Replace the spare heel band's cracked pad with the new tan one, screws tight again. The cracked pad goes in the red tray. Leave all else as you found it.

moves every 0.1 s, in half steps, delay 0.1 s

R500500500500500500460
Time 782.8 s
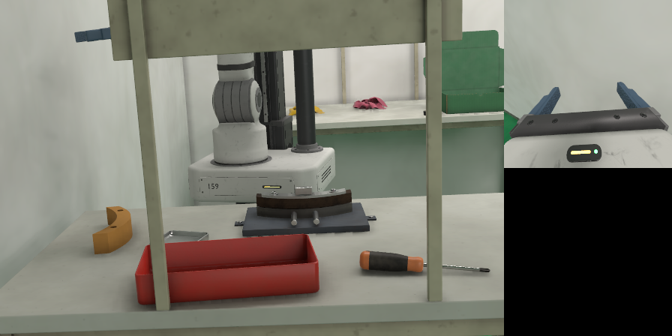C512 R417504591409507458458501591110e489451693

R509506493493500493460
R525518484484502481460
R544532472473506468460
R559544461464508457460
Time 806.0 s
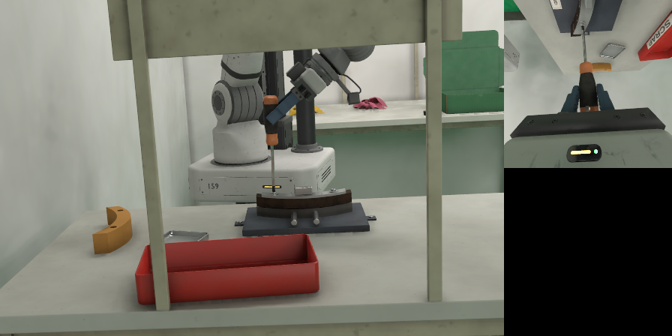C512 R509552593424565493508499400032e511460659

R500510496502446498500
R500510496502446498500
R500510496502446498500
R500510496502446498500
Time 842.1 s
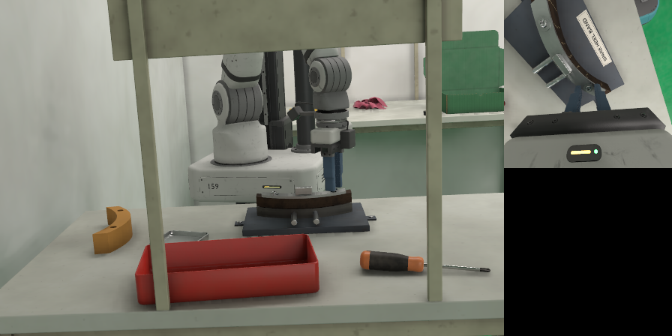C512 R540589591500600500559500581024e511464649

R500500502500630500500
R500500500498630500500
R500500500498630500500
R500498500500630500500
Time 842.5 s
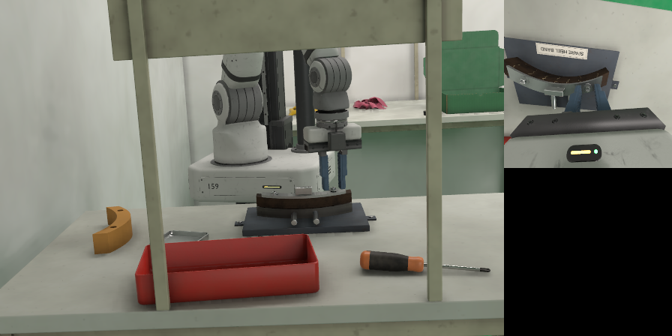C512 R540590591500600500600500504024e511464649

R500500500500630500500
R500500500500628502500
R500500500500628502500
R500498500500630500500
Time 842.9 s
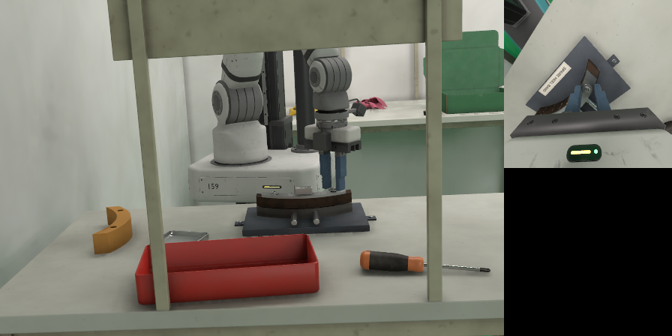C512 R540590591500600500566500425024e511464649

R498500500498630500500
R500500502498622500500
R502500502500580500500
R500498500500534500500
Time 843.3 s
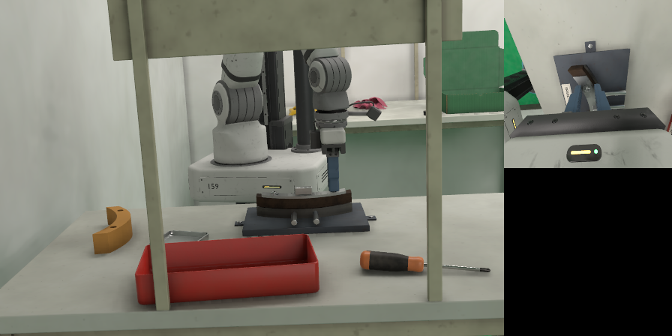C512 R540590591500600500486500401024e511464649

hold
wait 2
R500500500500498500476
hold
R500500500500500500500
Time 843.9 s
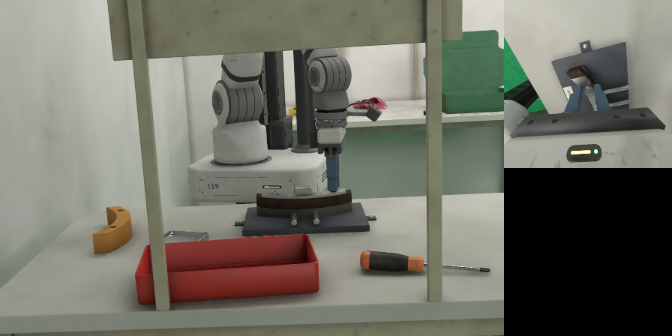C512 R540589591500600500480500402024e511464649

hold
hold
hold
R500500498500474500500
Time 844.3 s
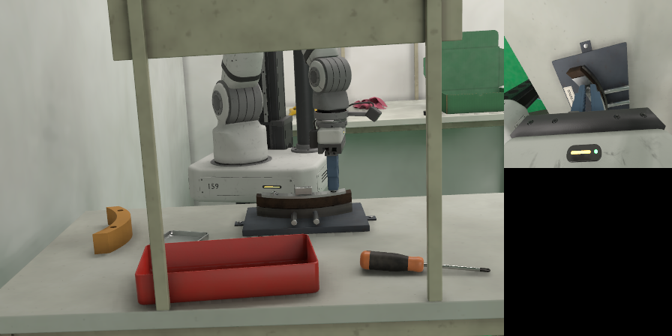C512 R540589592500600500480500402009e511464649

R500500498500426500500
R500500498500386500500
R500500498500372500500
R500500498500370498500
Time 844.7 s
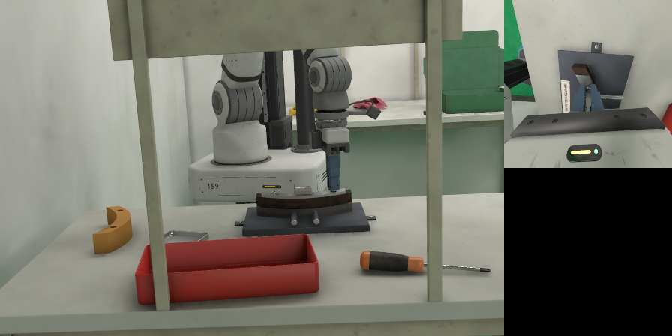C512 R540589592500600500522500402009e511464649

R500500498502370498500
R502500498502368500500
R502500498500368500500
R502500496500368500500
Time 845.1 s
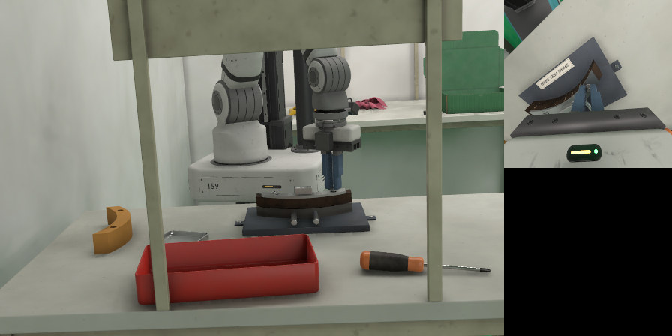C512 R540589592500600501590500456009e511464649

R502500496500370498500
R502500496500370498500
R502500498500370498500
R502500498500368498500
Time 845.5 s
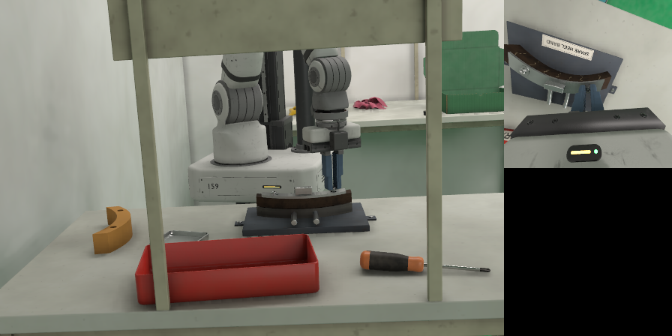C512 R540589592500600501591500543009e511464649

R502500498500368498500
R502500498500368498500
R502500498500370498500
R502500498500370498500
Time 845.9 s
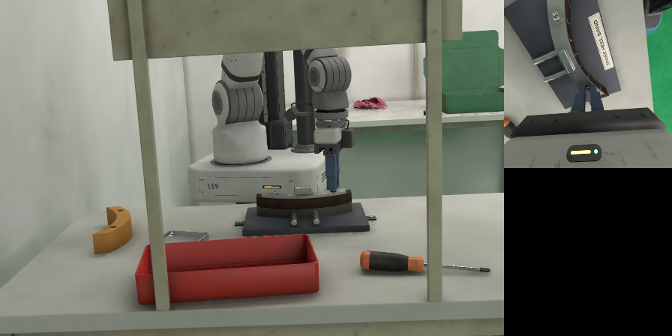C512 R540589592500600500523500597009e511464649

R502500498500370498500
R502500498500370498500
R502500500500370498500
R502500500500370498500
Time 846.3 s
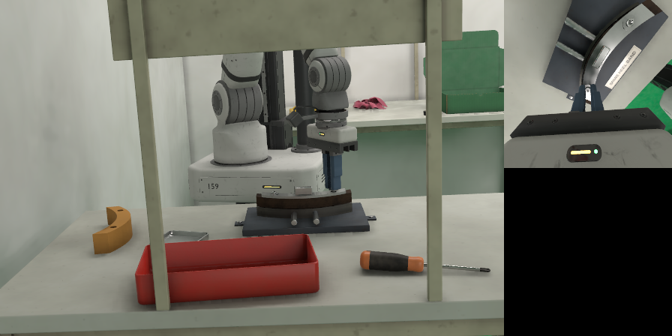C512 R540589591500600500438500579009e511464649

R502500500500370498500
R502500500500396500500
R502500500500444500500
R502492500
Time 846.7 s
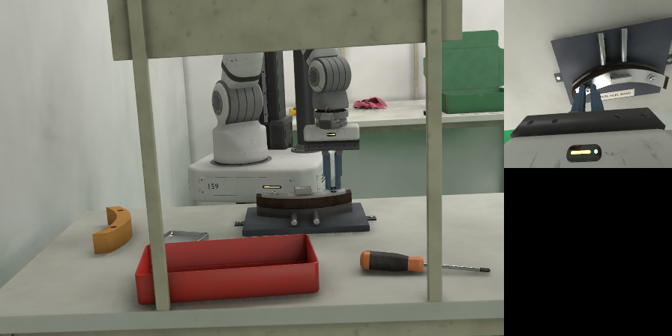C512 R540589591500600500400500506009e511464649

R502478500
R494464497500510500500
R479458494500528500500
R459468486502554500500
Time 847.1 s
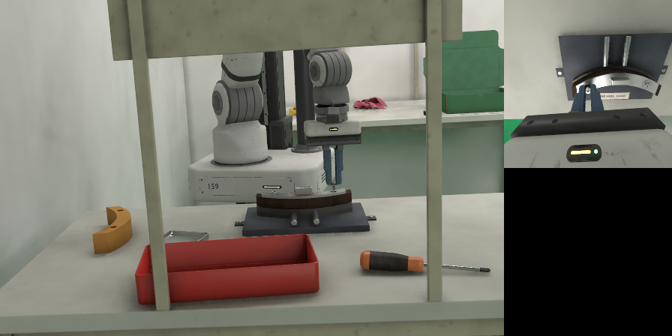C512 R540586591500600500400500500009e510463651

R440482475502582502500
R425496469502602504500
R419500467500608504500
R419500469500610504500
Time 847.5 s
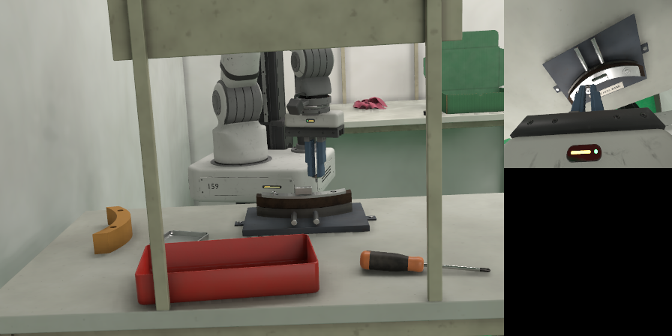C512 R529581587500600502413499549009e504461652

R419500469500610504500
R419500467500612504500
R419500467500610504500
R417498467500610504500
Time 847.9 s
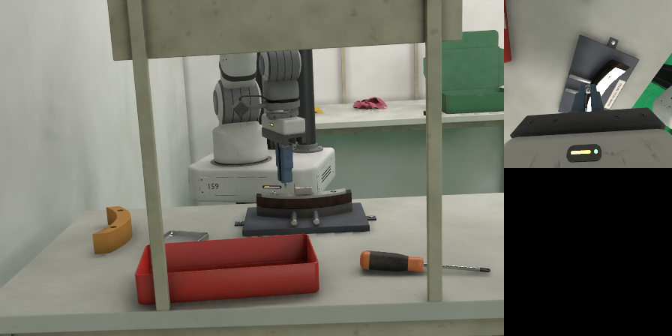C512 R513581580500600503471498596009e498462648

R417500467500610504500
R417500465498612504500
R419500467498612504500
R419500467498610504500
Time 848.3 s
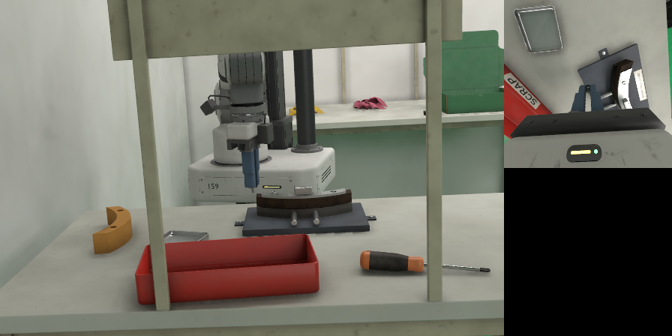C512 R496581573500600503546497589009e492464644

R417502465498610502500
R417510465498608502500
R421524467498602502500
R435542474498584504500
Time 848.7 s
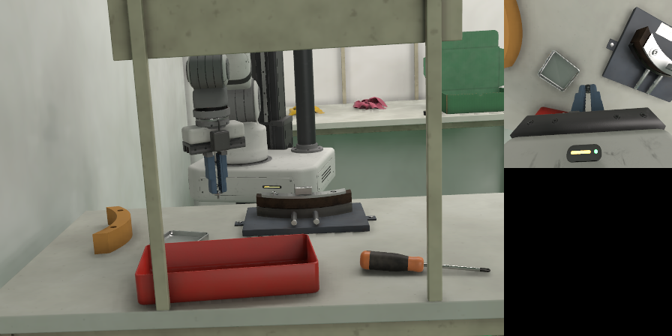C512 R479582566501600502595499532009e485467639

R456560482498560502500
R475562490498534502500
R490554497498514500500
R498536500498504500500
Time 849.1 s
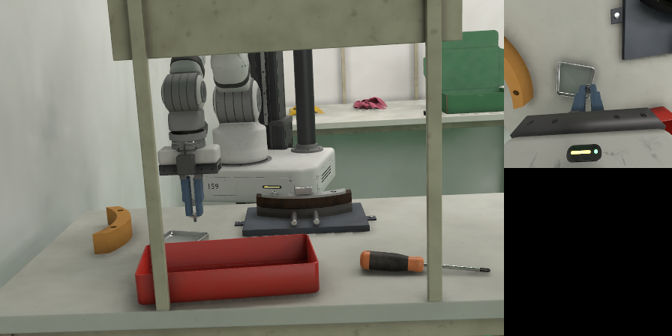C512 R470593561500600501599500487009e479473631

hold
R500504500
hold
hold
R491504495
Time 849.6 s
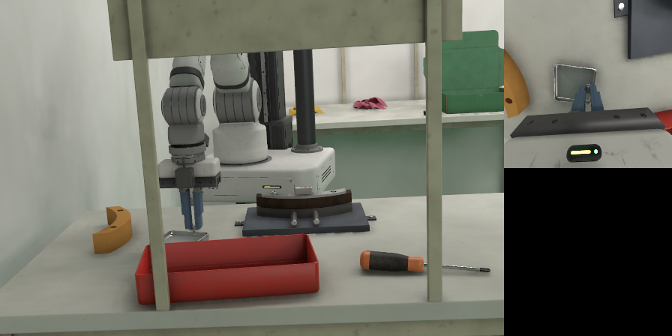C512 R469597561500600500599500485009e479475629

R485508491
R487514491
R496516496
R500516500
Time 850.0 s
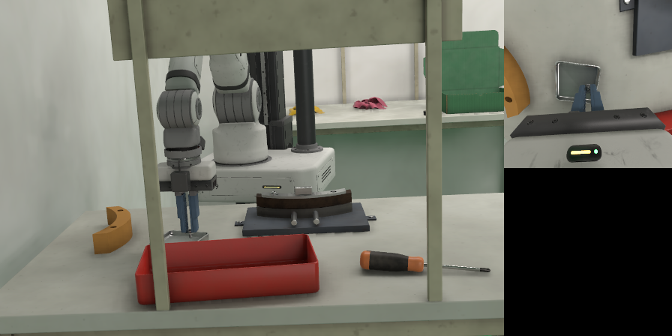C512 R467599560500600500599500485009e478477627

R500512502
R500506500
hold
R500502500
